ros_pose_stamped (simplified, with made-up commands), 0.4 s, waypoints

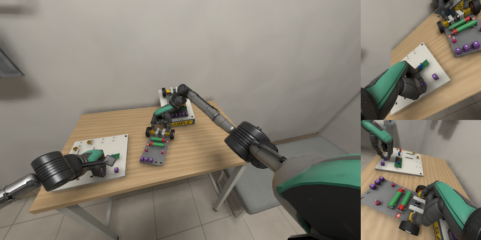R 582 -152 901, -28 18 -94, 52 85 1, 36, tips 16 11 124, 15 82 126, 6 43 75, -10 40 66, -21 39 59. L 459 112 885, 1 0 -100, -99 17 -1, 1, tips 15 -35 124, 16 -58 126, 7 -44 68, -10 -40 60, -21 -40 54. Base. Head -24 34. Camera 117 -36 1346, 70 -34 -63, -41 -91 4
right_pose: {position: {x: 0.5823, y: -0.1517, z: 0.9013}, orientation: {x: -0.266, y: -0.949, z: -0.051, w: 0.163}}
right_gripper: {position: 0.0362}
right_thumb: {thumb_x: 0.0161, thumb_y: 0.0112, thumb_z: 0.1239}
right_index: {index_x: 0.0150, index_y: 0.0815, index_z: 0.1257}
right_middle: {middle_x: 0.0063, middle_y: 0.0433, middle_z: 0.0747}
right_ring: {ring_x: -0.0099, ring_y: 0.0400, ring_z: 0.0664}
right_little: {little_x: -0.0209, little_y: 0.0393, little_z: 0.0592}
left_pose: {position: {x: 0.4590, y: 0.1121, z: 0.8846}, orientation: {x: -0.644, y: 0.765, z: -0.003, w: 0.003}}
left_gripper: {position: 0.0007}
left_thumb: {thumb_x: 0.0150, thumb_y: -0.0350, thumb_z: 0.1238}
left_index: {index_x: 0.0158, index_y: -0.0577, index_z: 0.1255}
left_middle: {middle_x: 0.0067, middle_y: -0.0436, middle_z: 0.0677}
left_ring: {ring_x: -0.0097, ring_y: -0.0401, ring_z: 0.0600}
left_little: {little_x: -0.0210, little_y: -0.0398, little_z: 0.0539}
base: {forward: 0.0000, left: 0.0000, turn_left: 0.000}
head: {pan: -0.419, tilt: 0.602}

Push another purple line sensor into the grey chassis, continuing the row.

right_pose: {position: {x: 0.5809, y: -0.1515, z: 0.8914}, orientation: {x: -0.262, y: -0.949, z: -0.050, w: 0.168}}
right_gripper: {position: 0.0338}
right_thumb: {thumb_x: 0.0121, thumb_y: 0.0152, thumb_z: 0.1249}
right_index: {index_x: 0.0152, index_y: 0.0829, index_z: 0.1256}
right_middle: {middle_x: 0.0063, middle_y: 0.0433, middle_z: 0.0748}
right_ring: {ring_x: -0.0104, ring_y: 0.0400, ring_z: 0.0656}
right_little: {little_x: -0.0204, little_y: 0.0393, little_z: 0.0595}
left_pose: {position: {x: 0.4583, y: 0.0980, z: 0.9239}, orientation: {x: -0.644, y: 0.765, z: -0.001, w: 0.002}}
left_gripper: {position: 0.0000}
left_thumb: {thumb_x: 0.0182, thumb_y: -0.0583, thumb_z: 0.1137}
left_index: {index_x: 0.0208, index_y: -0.0319, index_z: 0.1137}
left_middle: {middle_x: 0.0068, middle_y: -0.0436, middle_z: 0.0638}
left_ring: {ring_x: -0.0097, ring_y: -0.0412, ring_z: 0.0573}
left_little: {little_x: -0.0210, little_y: -0.0404, little_z: 0.0518}
base: {forward: 0.0001, left: 0.0001, turn_left: -0.001}
head: {pan: -0.417, tilt: 0.601}
